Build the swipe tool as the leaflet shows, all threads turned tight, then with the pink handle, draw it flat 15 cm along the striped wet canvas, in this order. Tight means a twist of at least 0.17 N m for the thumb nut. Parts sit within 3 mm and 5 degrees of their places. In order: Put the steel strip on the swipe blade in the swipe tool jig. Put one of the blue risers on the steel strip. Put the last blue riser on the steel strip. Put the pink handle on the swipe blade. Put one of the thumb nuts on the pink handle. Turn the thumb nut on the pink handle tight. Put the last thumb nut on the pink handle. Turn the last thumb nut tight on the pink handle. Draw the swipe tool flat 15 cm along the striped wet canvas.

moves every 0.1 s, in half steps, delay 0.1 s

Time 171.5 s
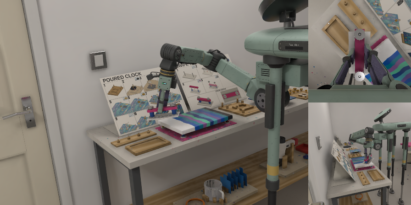C516 R500600581475597506523500597023e571563644

R525502525502538499500
R528504528503538501500
R531508531503540503500
R533512535503540503500e519508516
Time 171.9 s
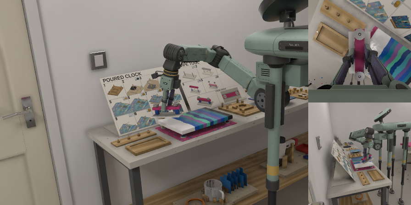C516 R505601586478597514549498587023e576558645

R535516536503538503500e512526521
R535520536503536503500e521516520
R535522534504534505500
R531524531504530505500
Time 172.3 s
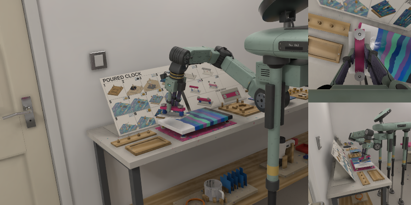C516 R512604594481595522572498569023e581561649

R525526525503524503500
R518526519503518501500
R511522513500512500500
R507518506500506500500
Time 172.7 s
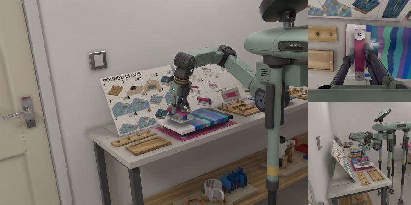C516 R518610600483594528584499555023e586560651

R503512503
R502508499
R500504500
hold
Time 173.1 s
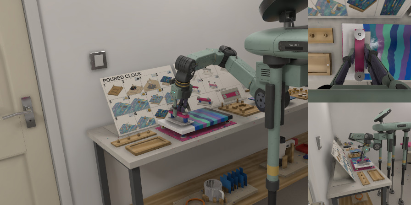C516 R519613601483594529585499552023e587561652

hold
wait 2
R502500499
R502504499
R502506499
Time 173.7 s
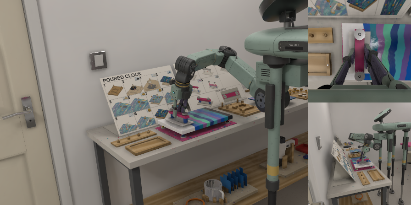C516 R518614601483594529585499552023e586561652

R502508499
R501508497
R500498500
hold
